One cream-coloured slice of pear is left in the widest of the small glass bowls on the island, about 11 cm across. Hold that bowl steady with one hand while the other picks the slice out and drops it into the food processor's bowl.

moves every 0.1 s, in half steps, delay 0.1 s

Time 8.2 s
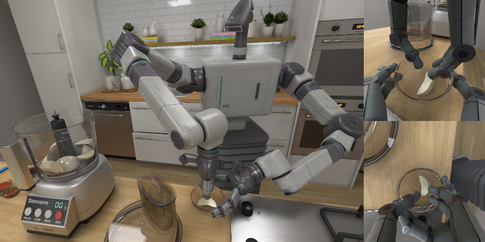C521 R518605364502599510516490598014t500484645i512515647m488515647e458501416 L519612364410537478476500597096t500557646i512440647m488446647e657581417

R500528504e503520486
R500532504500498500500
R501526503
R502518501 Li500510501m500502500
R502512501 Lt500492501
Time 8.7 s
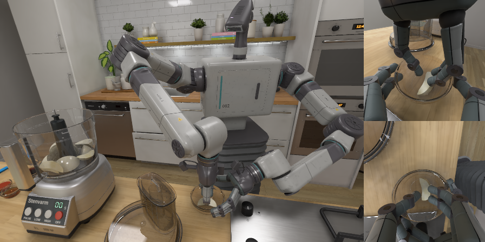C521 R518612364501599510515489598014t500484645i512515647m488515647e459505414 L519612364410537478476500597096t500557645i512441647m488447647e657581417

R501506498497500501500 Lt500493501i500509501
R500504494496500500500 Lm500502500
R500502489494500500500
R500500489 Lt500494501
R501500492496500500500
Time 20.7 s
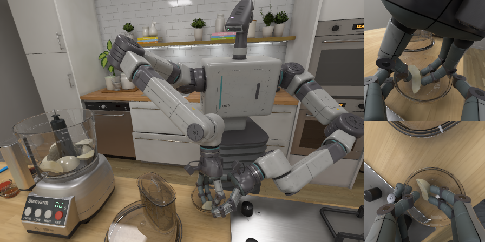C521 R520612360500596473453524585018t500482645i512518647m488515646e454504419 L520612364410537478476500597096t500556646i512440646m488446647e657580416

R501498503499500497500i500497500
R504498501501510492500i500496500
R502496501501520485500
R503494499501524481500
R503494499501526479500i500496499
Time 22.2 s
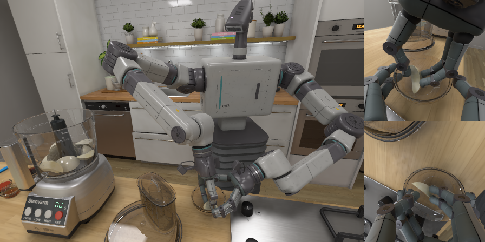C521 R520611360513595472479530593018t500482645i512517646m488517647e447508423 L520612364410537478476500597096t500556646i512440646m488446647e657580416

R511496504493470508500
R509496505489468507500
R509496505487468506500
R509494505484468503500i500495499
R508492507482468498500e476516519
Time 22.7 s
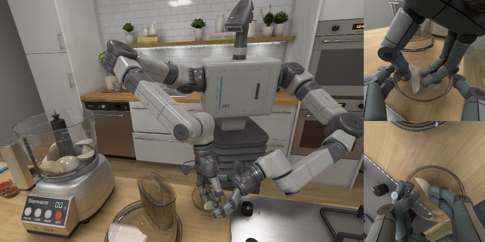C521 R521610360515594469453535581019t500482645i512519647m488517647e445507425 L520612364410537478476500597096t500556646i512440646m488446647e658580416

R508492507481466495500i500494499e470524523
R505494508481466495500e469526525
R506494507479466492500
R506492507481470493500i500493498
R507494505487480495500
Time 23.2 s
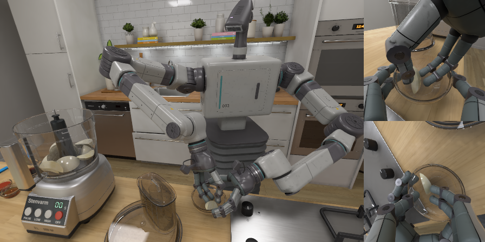C521 R522609362529587460435549558019t500482645i512519647m488517647e436514433 L520612363410538478476500597096t500556646i512440646m488446647e657580416

Ri500492498
hold
hold
R500500500507486492500
R496500500514474484500
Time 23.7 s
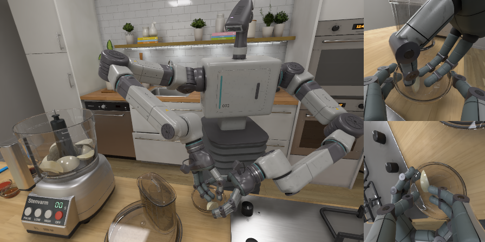C521 R523608362533585459432551552016t500482645i512514645m488517647e436514434 L520612363410537478476500597096t500556646i512439646m488446647e657580416

R494502500518472481500i500501501
R496498500520472482500i500504501e491534501
R497496501521472482500i500505501e505516487 Lt500492501i500512501m500502500
R500496500521474484500i500505501e509504480
R502496501512482490500
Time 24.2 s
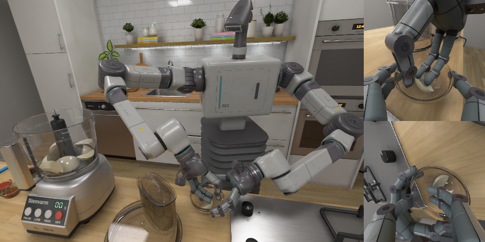C521 R521609362552584483429554545016t500482645i512514646m488517647e432523436 L519612364410538478477500597096t500557645i512441647m488447647e657580416

hold
Lt500493501i500510501m500501500
Li500509501
Ri500501501
R500496504501504513500e519464484 Lm500500499
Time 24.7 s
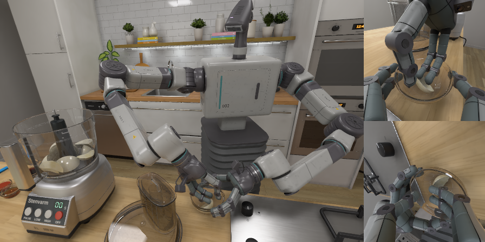C521 R522608362557582492428554542018t500482645i512517646m488517647e433524434 L519612364410537478476500597097t500558646i512441647m488447647e657580416

R500494506503508527500
R500490504503510533500
R499494504505512534500 Lt500494500i500509501m500501500
R496496505505512532500 Lt500495501i500508501m500500501
R496496505507512532500 Li500507501
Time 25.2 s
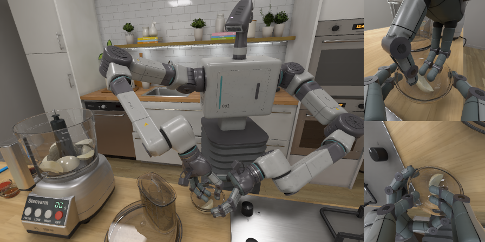C521 R521608363538592491421537549018t500482645i512518647m488517647e441510429 L519612364410537478476500597097t500558646i512441647m488446646e657580416

R496496505508512535500e565450462 Lt500496501
R496498505508514535500e559468462 Lt500494500i500509501m500502500
R497500503509514533500e554482462 Lt500491500i500510501m500504500
R497502503510514531500e554488462 Lt500491501i500511501
R496504505510514531500e555498461 Lt500490501i500512501m500504500
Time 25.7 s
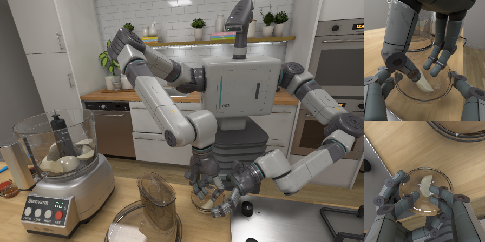C521 R518608363508600496421509560018t500482645i512518647m488517647e456498420 L519612364410537478477500597096t500558645i512441647m488447647e657580416

R495502502510514529500e550502463 Lt500491501
R497500503508510520500 Lt500492501i500511501m500503500
Li500510501m500502500
Lt500493501i500509501m500501500
Lt500494501i500508501
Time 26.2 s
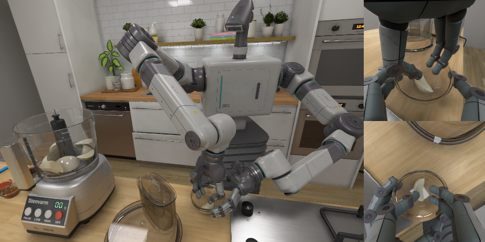C521 R517610364488599503427489568018t500482645i512518647m488517647e466497414 L519612364410537478476500597096t500558646i512441647m488447647e657580416

R501498503500500500500 Lt500495501m500501500
R503500503503506503500e502516490 Lm500500501
R503502503509510505500 Lm500500501
R501504503511512506500e505530481 Lm500501500
R502502501507510505500e500532483 Lt500491501i500510501m500504500
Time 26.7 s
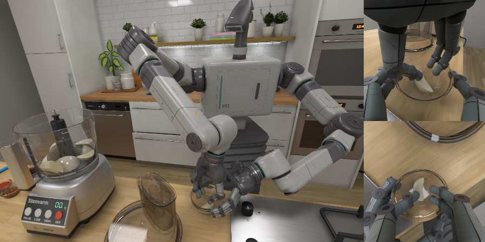C521 R517610364487599506430486570018t500482645i512518647m488517647e466499412 L519612364410537478476500597097t500558646i512441647m488446647e657580416

R504504501498504495500e477530498 Lt500490501i500511501
R506504500488498485500
R506506500484494479500
R509506499482494479500
R508506495478500479500
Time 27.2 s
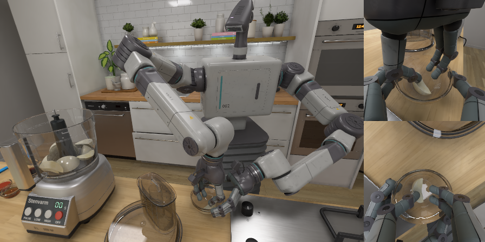C521 R518612363496600502430496571017t500483645i512518647m488517647e457505415 L519612364410538478476500597096t500557646i512441646m488447647e657580416

R507506492475504480500t500497501 Lt500492500i500511501
R507506494473508480500t500495502 Lm500503500
R508508496475508480500t500494503 Lt500493500i500510501
R505506498485506488500t500494503
Lt500494501m500502500
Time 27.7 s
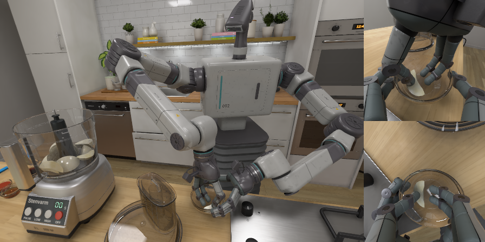C521 R520614361513597482434522572018t500482645i512518647m488517647e449507421 L519612364410537478477500597096t500557645i512440646m488447647e657580416

Li500509501
R501500503499500502500t500497501 Lt500495501m500501500
hold
hold
R503500503500500496500t500501500i500496500m500497500
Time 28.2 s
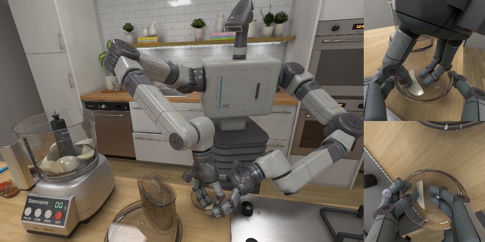C521 R520614361514597479436525572020t500480646i512518647m488517647e449507422 L519612364410537478476500597097t500557646i512440646m488446647e657580416

R504500501496500492500i500494500m500495500
R504500500495500490500t500502499m500495500
R504500500495500490500t500503499i500498499m500499499
R506500500495502490500t500506498i500498498m500498498e482522508
R506500502495502490500t500504499m500500499
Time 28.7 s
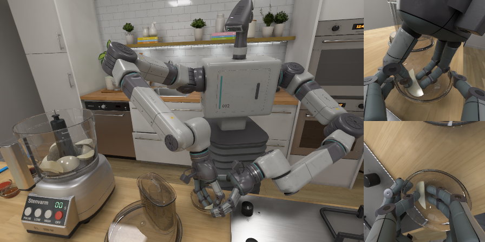C521 R521614360521595476438532571012t500484645i512512647m488513647e445509424 L519612364410537478476500597097t500557646i512440646m488446647e657580416

R504500501496502494500t500503499m500499499
Rt500503500i500499500m500499500
R501498503497504501500
Rt500502500i500499500
Ri500498500m500497500
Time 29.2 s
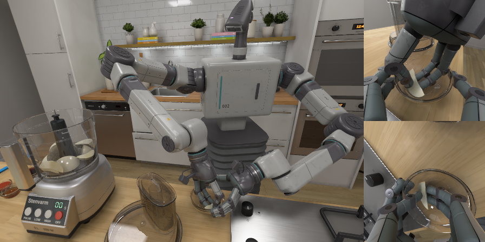C521 R521614360524593472441537572007t500488644i512511646m488512645e443511425 L519612364410537478477500597097t500558646i512441646m488446647e657580416

Rt500502499
Rt500503499
Ri500498499
hold
R499496502
R499492504
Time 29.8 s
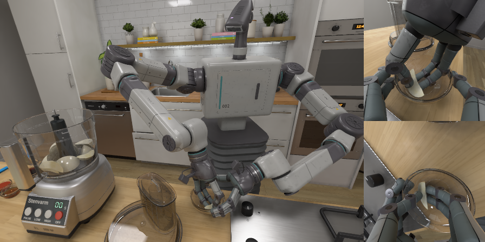C521 R521614360524593472441537572006t500488644i512510646m488511646e443511426 L519612364410537478476500597097t500558646i512441646m488446647e657580416

R498486506t500504499m500497499
R497480508i500497500
R497476508t500504499m500497499
R497472509i500497499
R496472511t500505499i500496499m500496499
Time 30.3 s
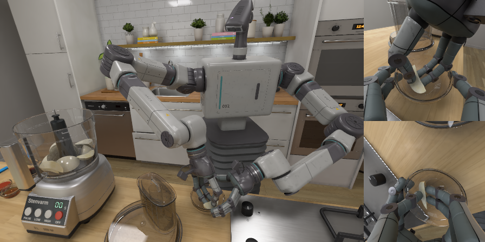C521 R520611361524593472441537572005t500489645i512510646m488511646e441510428 L519612364410537478476500597097t500558646i512441646m488446647e657580416

R497474509t500505498
R498482506
Rt500506498m500496499
hold
hold
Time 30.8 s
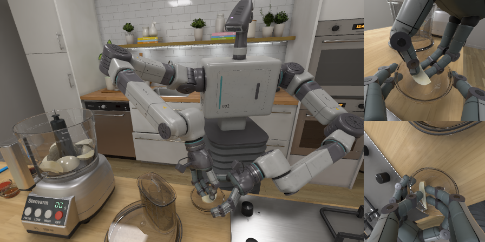C521 R519607362524593472441537572004t500489645i512510646m488510646e439510431 L519612364410537478476500597097t500558646i512441646m488446647e657580416

R501488503i500495498
R500476504
R502460505500502500500
R502446505
R503428503502504501500
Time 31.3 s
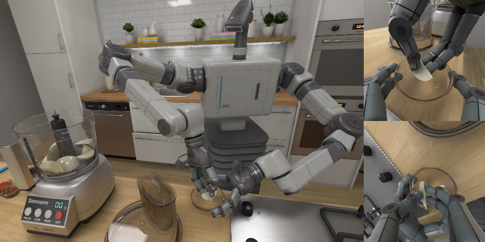C521 R519601362524593472442537572003t500489645i512509646m488510646e438508434 L519612364410537478476500597097t500558646i512441646m488446647e657580416

R500414504504506501500
R496402505506510502500
R489398507508514503500e496480522
R476398508509516503500e495484524
R461402507511516506500e492486527
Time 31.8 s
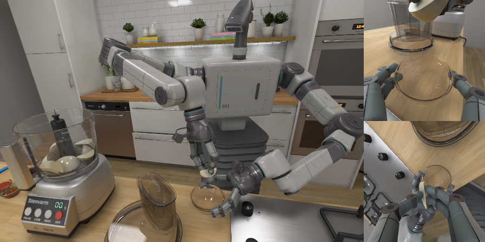C521 R517581363521594474447534578003t500489645i512509646m488510646e437503440 L519612364410537478476500597097t500558646i512441646m488446647e657580416

R446410508511518506500
R437416509509518503500
R428426510509518503500
R421434511511516504500
R417440510511516506500
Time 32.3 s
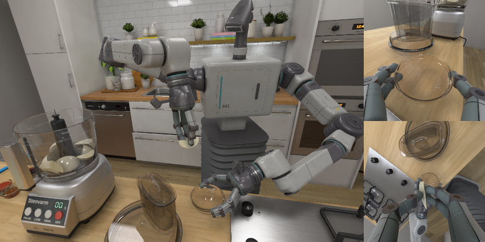C521 R502558365514597479459525588003t500489645i512509646m488510646e433502449 L519612364410537478476500597097t500558646i512441646m488446647e657580416

R416440508509516505500
R418442508509516505500
R416438509509518505500e493504512
R417440510509518505500
R417442510509516505500
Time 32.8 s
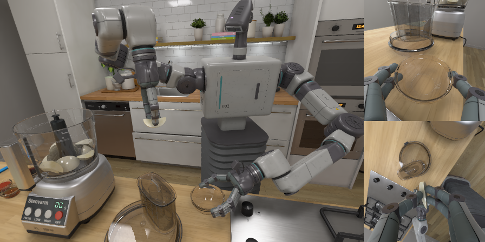C521 R477541367508599487474515595003t500489645i512509646m488510646e429505456 L519612364410537478476500597097t500558646i512441646m488446647e657580416

R416446509511516506500t500506497i500496499
R412448508511516506500
R408454507509516505500
R408464507509516505500
R404474507509516505500
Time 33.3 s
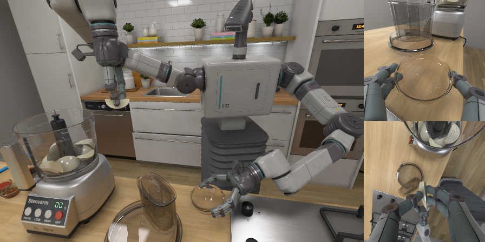C521 R453529369503600495488506599003t500489645i512510647m488510646e430502458 L519612364410537478476500597097t500558646i512441646m488446647e657580416

R402486505509514505500e514474503
R402502505505510504500e511476504
R409520505503506503500
R435552504
R461578503
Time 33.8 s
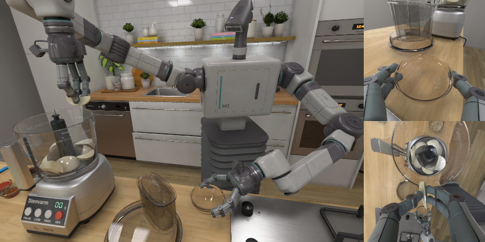C521 R427530370500600500497500600003t500489645i512510647m488510646e430501460 L519612364410537478476500597097t500558646i512441646m488446647e657580416

R484580503
R499564504
R505546504
R503526503
R503514503
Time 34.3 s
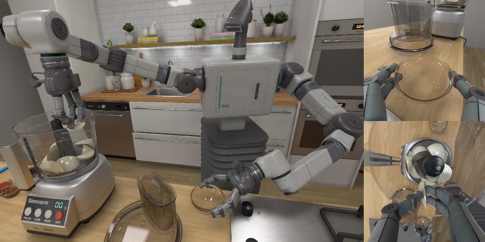C521 R424547370500600500497500600003t500489645i512510647m488510646e426509462 L519612364410537478476500597097t500558646i512441646m488446647e657581416

R503506503
R503502503
Rt500504498i500497499m500497499
Rt500501500i500499500m500499500
Rt500499500i500501500m500501500
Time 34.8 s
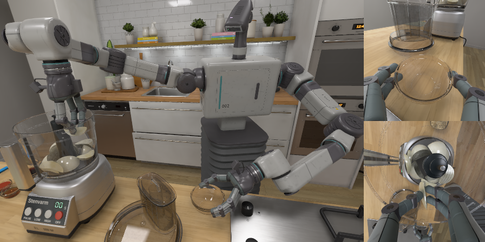C521 R424550370500600500497500600004t500489645i512510647m488510646e426511462 L519612364410537478476500597097t500558646i512441646m488446647e657581416

Rt500499500m500502500
Rt500498500i500502500m500502500
Rt500498500i500503500m500503500
Rt500494500i500507500m500506500
Rt500493500i500508500m500507500
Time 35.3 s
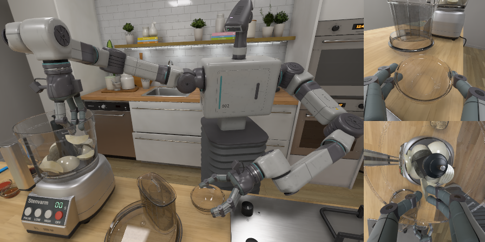C521 R424550370500600500497500600008t500487645i512512647m488513646e426511462 L519612364410537478476500597097t500558646i512441646m488446647e657581416

Rt500494500
Ri500504500
Rt500498500m500502500
hold
hold
hold
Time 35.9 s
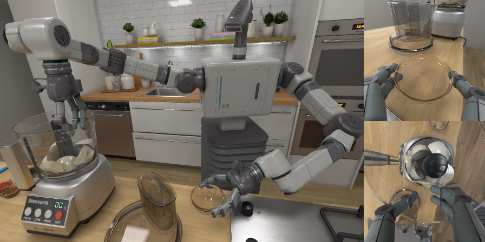C521 R424550370500600500497500600024t500479645i512520647m488520646e426511462 L519612364410537478476500597097t500558646i512441646m488446647e657581416

hold
hold
R502496505
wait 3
R503494503 Lt500497501i500505501m500501500
R503492503 Lt500499500i500500501m500500501
R503486503 Lt500501500i500499500m500499500
R503482503 Lt500502500i500498500m500498500
R503476503 Lt500503500i500498500m500497500
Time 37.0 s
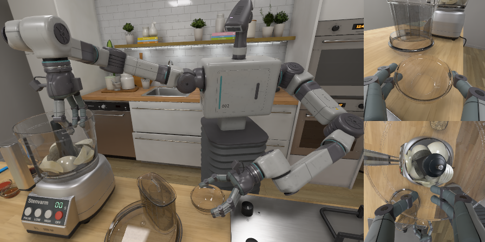C521 R424548370500600500497500600024t500479645i512520647m488520646e426510462 L519612364410537478476500597100t500559646i512439647m488445647e657581416

R502468505 Lt500503500i500497500m500497500
R502456505 Lt500508500i500493500m500489500
R503448503 Lt500511500i500491500m500487500
R505442504 Lm500488499
R508440503 Li500497500
